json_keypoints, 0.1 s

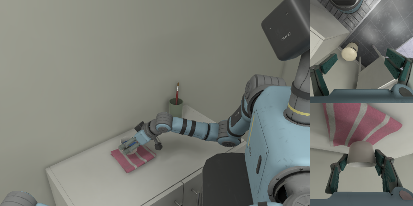R 490 -405 77, 66 -25 -71, 35 94 0, 69. L 552 211 191, 0 0 -100, 0 100 0, 120. Camera 246 520 871, 12 -84 -53, -99 -13 -2
{"right": {"points": [410.5, -375.3, 162.0, 474.0, -446.9, 76.9, 505.6, -363.3, 77.1]}, "left": {"points": [552.0, 211.5, 310.9, 551.9, 281.5, 190.9, 551.9, 141.5, 190.9]}}

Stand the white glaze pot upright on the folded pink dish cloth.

{"right": {"points": [404.7, -381.4, 137.7, 466.9, -451.3, 52.6, 498.3, -377.9, 52.8]}, "left": {"points": [552.2, 211.7, 310.8, 552.2, 281.7, 190.8, 552.2, 141.7, 190.8]}}
